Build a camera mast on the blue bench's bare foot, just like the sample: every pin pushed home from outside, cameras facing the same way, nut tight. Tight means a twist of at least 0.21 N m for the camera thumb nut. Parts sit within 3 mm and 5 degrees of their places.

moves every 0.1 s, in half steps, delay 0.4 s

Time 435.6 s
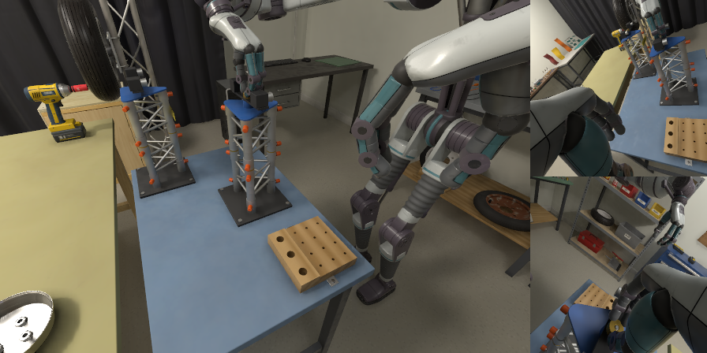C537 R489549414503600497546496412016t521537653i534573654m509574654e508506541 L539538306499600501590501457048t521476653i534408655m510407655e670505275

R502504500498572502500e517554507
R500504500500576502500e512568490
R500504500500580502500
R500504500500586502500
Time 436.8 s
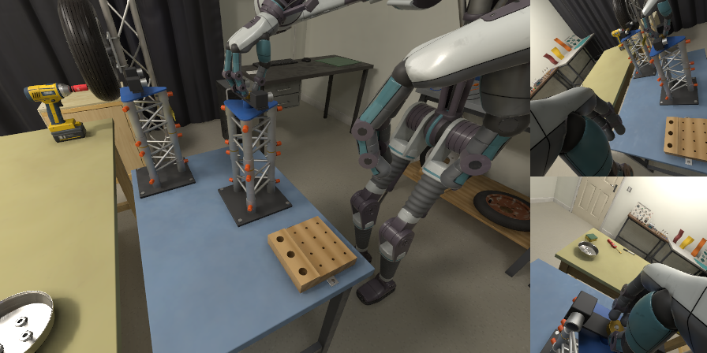C537 R489549414496600497405495469015t519538653i534572654m509575655e510519537 L539538306500600501590501457048t521476653i534408655m510407655e670505275

R498504502
hold
hold
hold
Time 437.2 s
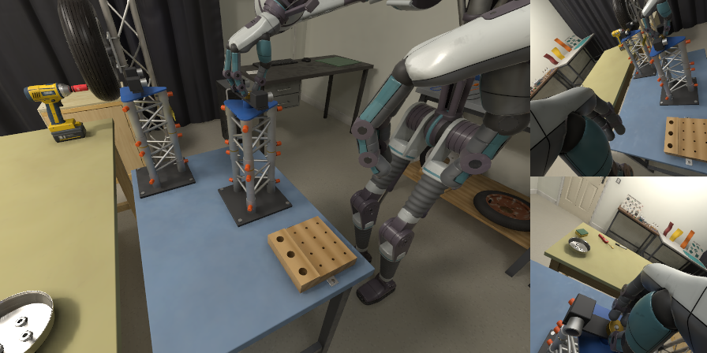C537 R489549414496600498404495471014t520538653i534572655m509574655e510519536 L539538306500600501590501457048t521476653i534408655m510407655e670505275

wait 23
Rm500498500
R498504502t502502500i500499500m500499500
R498500502t500499500i500501500m500501500
R498494502
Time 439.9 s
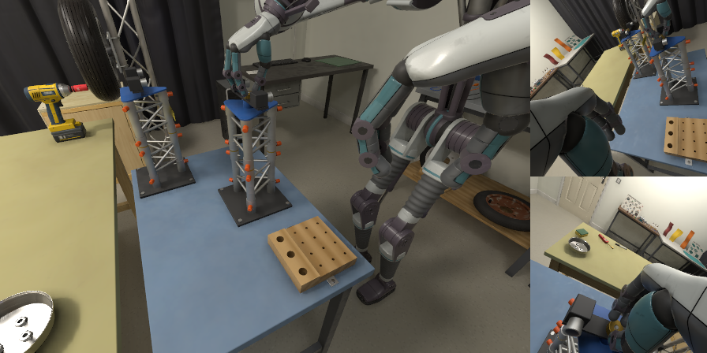C537 R489549414496600498404495471014t521538653i534572655m509574655e510519536 L539538306500600501590501457048t521476653i534408655m510407655e670505275

R498488502t500499500i500501500
R498484500500498500500t500499500i500501500m500502500
R500488500500482500500t500496500i500506500m500505500
R500496500500462500500t501494500i500509500m500507500
R502500502498438500500t501496500e526478563
R499502504498420500500t501499500
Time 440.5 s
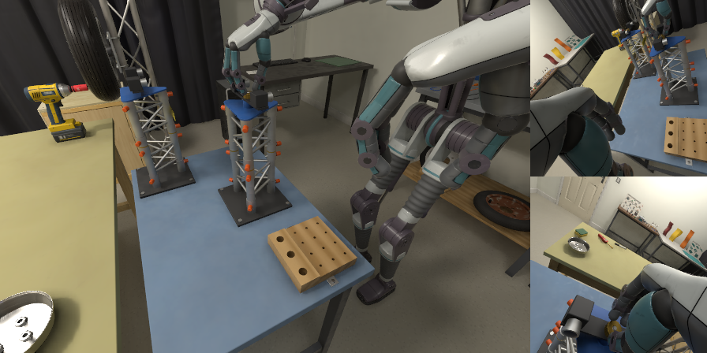C537 R489548414496600499404496471016t520537653i534573655m509575655e509518536 L538538306500600501590501457048t521476653i534408655m510407655e670505275

R499500504498416500500t500502500
R500502502498420498500e515466545
R498500500496422497500
R496500499496424497500
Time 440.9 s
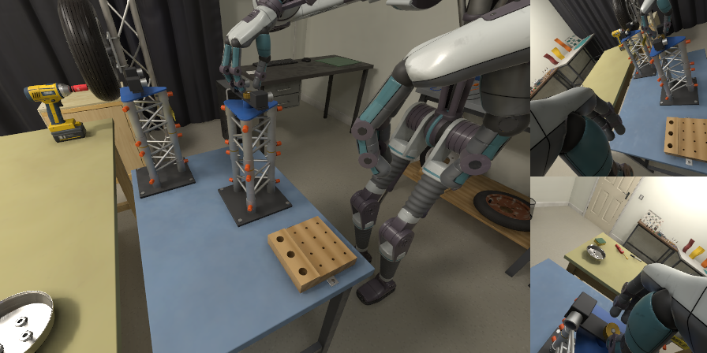C537 R489546414496600498416496446028t521532653i534581655m509581655e512515543 L539538306500600501590501457048t521476653i534408655m510407655e670505275

R498502500498426498500
R498500500498426498500
R498500500499426496500
R498500500499436496500
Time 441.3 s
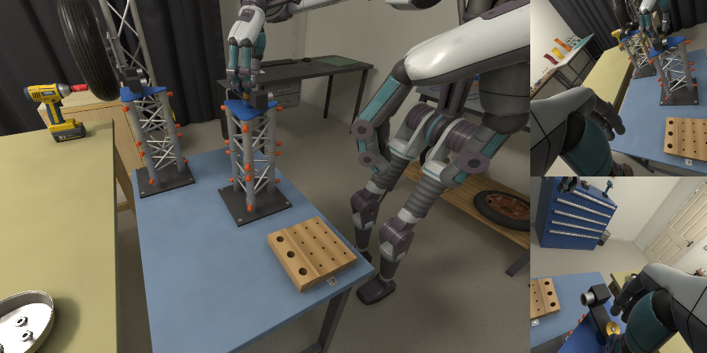C537 R489546414498600496462496408027t521534653i534582655m509582655e515509552 L539538306500600501590501457048t521476653i534408655m510407655e670505275

R500500498500452498500e482504463
R500500500500474498500
hold
hold
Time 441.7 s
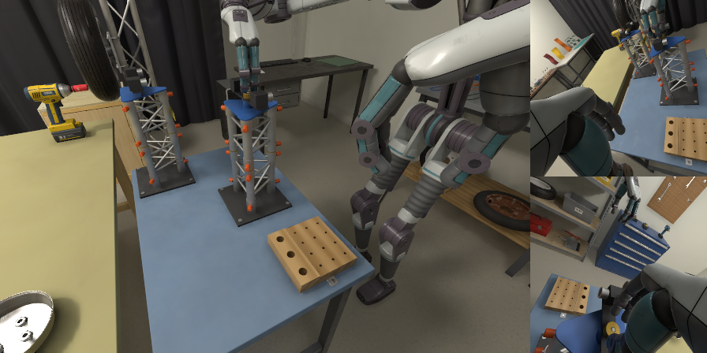C537 R489546414501600495517495402027t521534653i534582655m509582655e513509548 L539538306500600501590501457048t521476653i534408655m510407655e670505275

R500500500502500500500
hold
R500504498t500501500i500496499m500498500
R500516498t500504500i500493499m500495500
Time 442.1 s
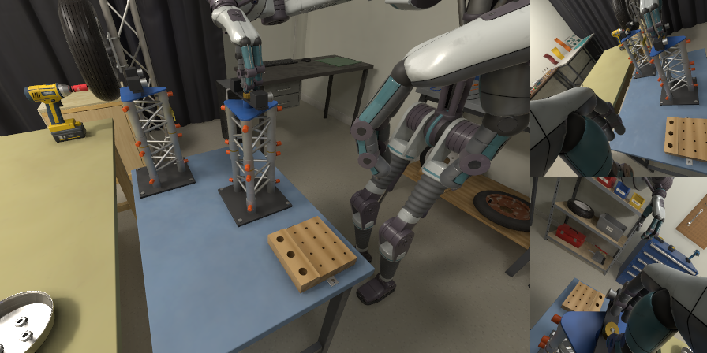C537 R489546414503600495539494408027t521534653i534582655m509582655e511510543 L539538306500600501590501457048t521476653i534408655m510407655e670505275

R500522498i500494500m500495500
R500518498t500504500i500496500m500495500
Rt500499500i500496500m500495500
R500506498500504500500i500495500m500495500
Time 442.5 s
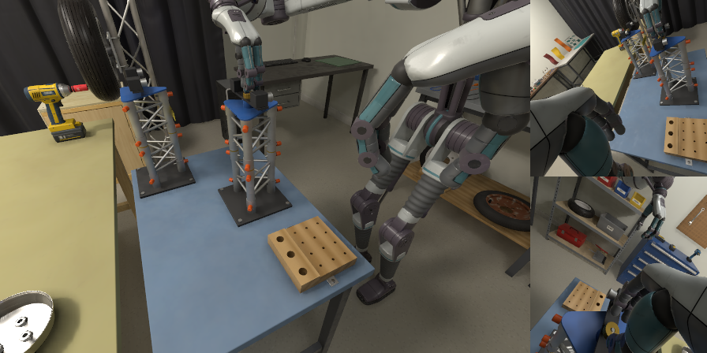C537 R489546414503600496539495408027t521534653i534581655m509582655e510510543 L539538306500600501590501457048t521476653i534408655m510407655e670505275

R500506498500508500500i500495500m500495500
R500504500500510500500i500501500m500498500
R500504500500516500500t501506499i499499499m500499499
R500506502500534500500t501511498i499497499m500498498
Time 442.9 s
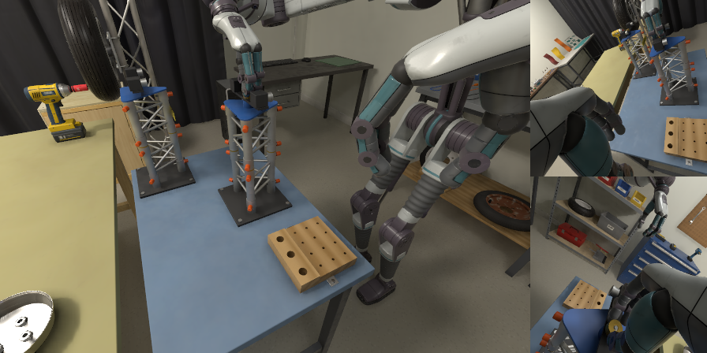C537 R489549414503600496539495408018t521537653i534575655m509575655e511511542 L539538306500600501590501457048t521476653i534408655m510407655e670505275

R500504502500550500500t502514497i499494498m500496498e518486539
R500504500498564502500
R500504500498572502500t505511498
R502506500498574500500t506506499i499498499m499498499e515512521
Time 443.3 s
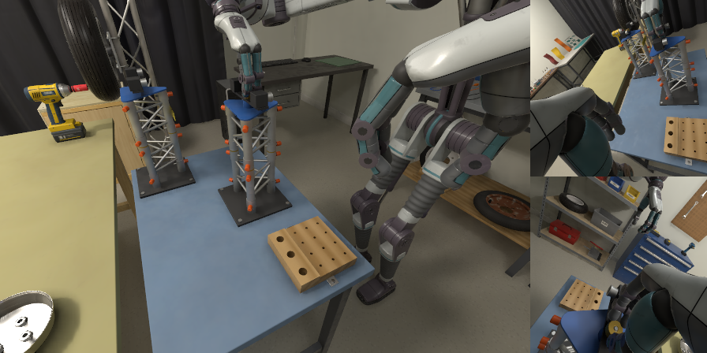C537 R489549413503600496527495404017t520535653i534573655m509572654e512511546 L539538306500600501590501457048t521476653i534408655m510407655e670505275

R502506498500574500500t507505499
R502506498500574502500
R500506498500578502500
R500506498500584502500
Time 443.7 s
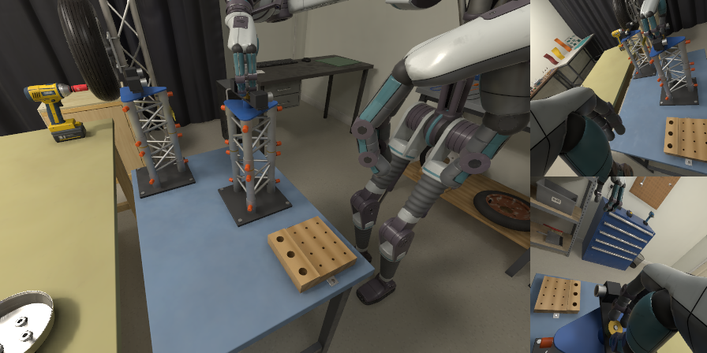C537 R489549414500600495479496402014t517537653i534572654m509573654e516509552 L539538306500600501590501457048t521476653i534408655m510407655e670505275

R498506498502586502500
R498506498502576502500e473524431
R498506500502556502500m500495498
R500504502504530501500i500501500
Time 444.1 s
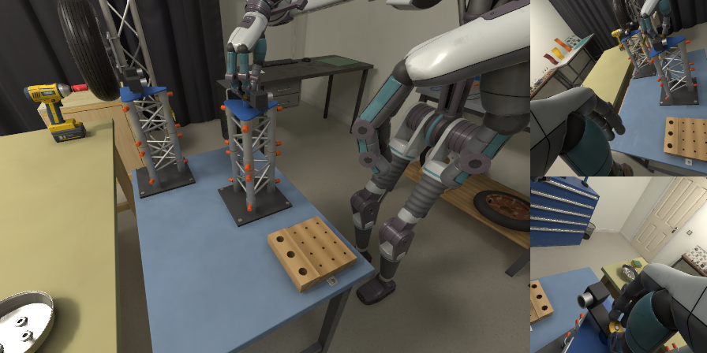C537 R489549414498600496430496429015t519537653i534571653m508574654e514514547 L539538306500600501590501457048t521476653i534408655m510407655e670505275

R500504500
hold
hold
hold
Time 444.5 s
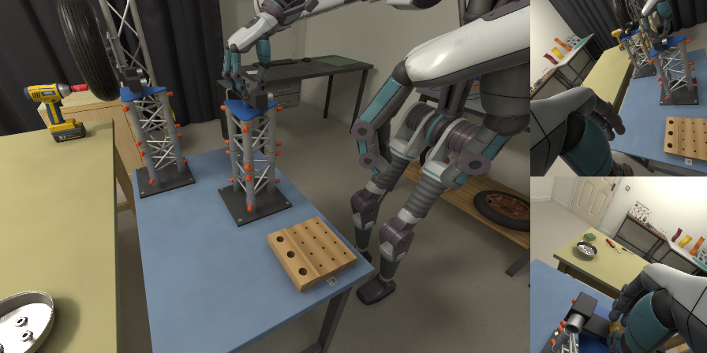C537 R489549413496600497406495467015t521537653i533571653m509574654e510518538 L539538306500600501590501457048t521476653i534408655m510407655e670505275

hold
hold
hold
hold
